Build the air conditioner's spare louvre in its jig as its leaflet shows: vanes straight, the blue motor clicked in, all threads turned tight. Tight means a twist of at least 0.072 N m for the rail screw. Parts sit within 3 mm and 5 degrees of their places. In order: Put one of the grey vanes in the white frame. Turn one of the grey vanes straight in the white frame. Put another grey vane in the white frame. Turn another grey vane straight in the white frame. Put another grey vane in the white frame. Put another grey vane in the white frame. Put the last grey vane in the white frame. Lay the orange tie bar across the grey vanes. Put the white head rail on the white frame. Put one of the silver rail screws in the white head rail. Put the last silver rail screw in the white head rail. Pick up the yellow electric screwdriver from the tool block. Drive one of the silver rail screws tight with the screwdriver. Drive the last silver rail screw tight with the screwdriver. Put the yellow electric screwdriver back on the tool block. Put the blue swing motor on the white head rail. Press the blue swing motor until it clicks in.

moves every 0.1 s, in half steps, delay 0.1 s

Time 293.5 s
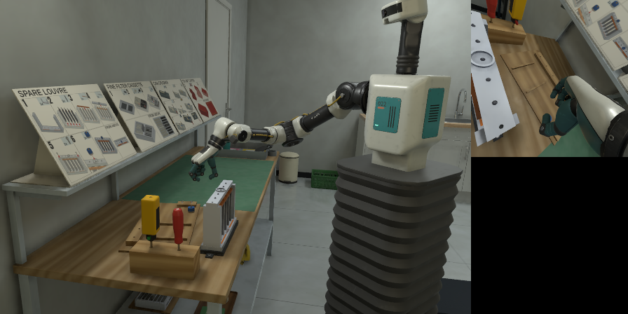C513 R466606585503600500412503452021t516520607i517568608m506544574r491540566l479539559e556565635

R461554581499498501500t501508500i500497500
R461552581500498503500
R466550580500498503500t499494500i500497499m500500499
R468550574500498503500t500498500i500499500m501500500
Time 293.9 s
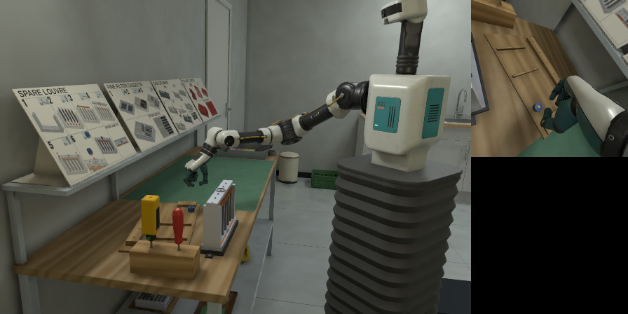C513 R457618604502600500413502451010t517529606i518564608m506543574r491540566l479539559e555563635

R474544566501498504500t500498500i500499500m501500500
R480538555t500503499i500498499m500500498r499500498l500500499
R488530539t500501500i500499500m499500500r499500500l500500501
R494526522t500502499i500498499m499500499r500500499l500500499
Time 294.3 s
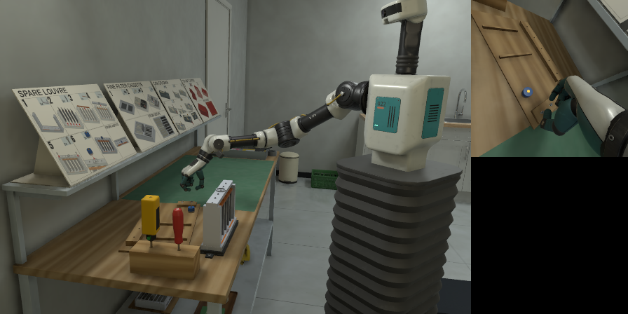C513 R453626615501600500413501450010t517528606i518562607m507543573r490540565l479539559e552565632

R500520508t501503500i500502500m500500502r500500501l500500501
R501512501t500502500
Ri500502501
hold
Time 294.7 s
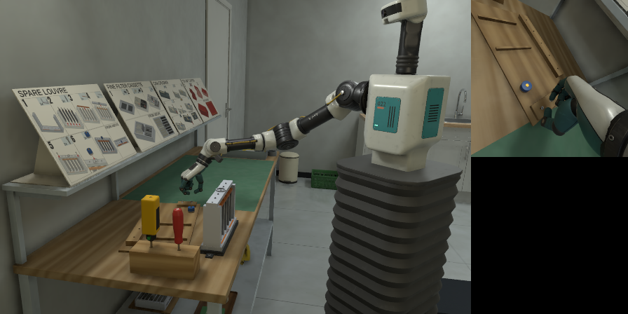C513 R452631617501600500413501450008t518530606i518563607m506543574r490540566l479539560e551566628

R503496500
hold
hold
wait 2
R503510497500500503500
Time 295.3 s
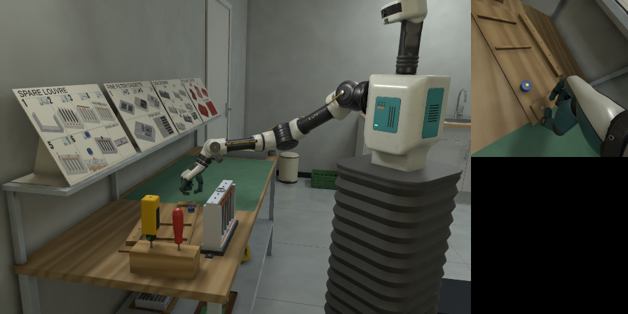C513 R452631617501600500413501450008t517530606i518564608m506543575r490540566l479539560e550567628

R501524499
R501532499
R501528499500502500500
R501522499
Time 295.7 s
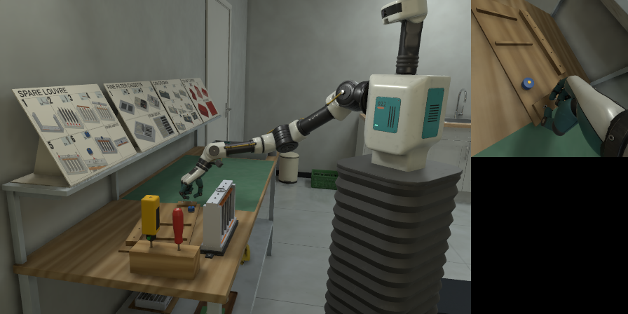C513 R451637617500600500413500450008t517530606i518564608m506543575r490540566l479539560e549569624

R503514497
hold
R504498499
hold
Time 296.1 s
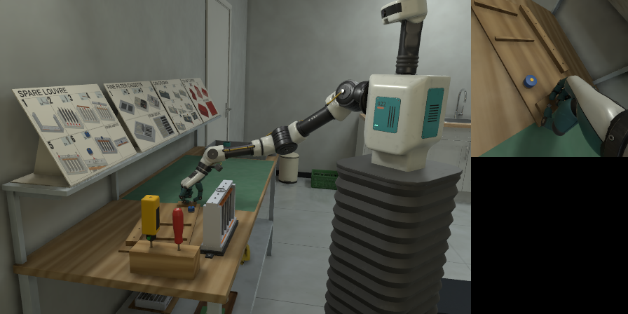C513 R451640617500600500413500451008t517530606i518564608m506543575r490540566l479539560e549570622

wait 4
R504494499
hold
hold
hold
Rt500505500i500495500
hold
Ri500495500
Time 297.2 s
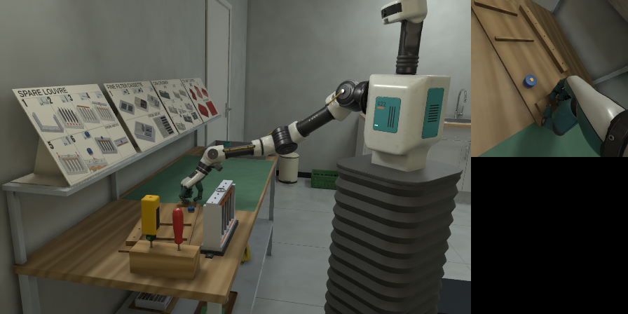C513 R451639617500600500413500451007t517531606i518563608m506543575r490540566l479539560e549570622

Ri501494500
Rt500501500
Rt500497500i501494499
Rt500498500i500499499
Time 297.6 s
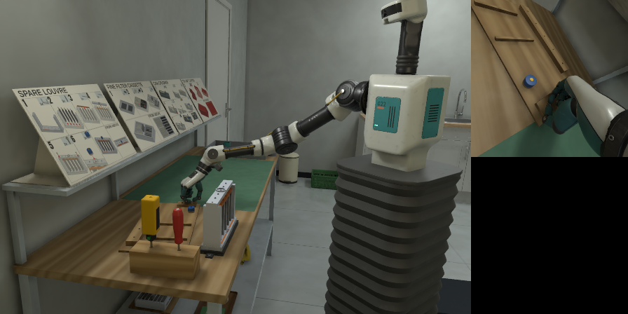C513 R451639617500600500413500451000t517535606i519555608m506543575r490540566l479539560e549569622

Rt500501499i500498498m500500498r500500499l500500499
Rm500500497r500500497l500500497
Ri500498499m500500497l501500497
Rm500500497r500500497
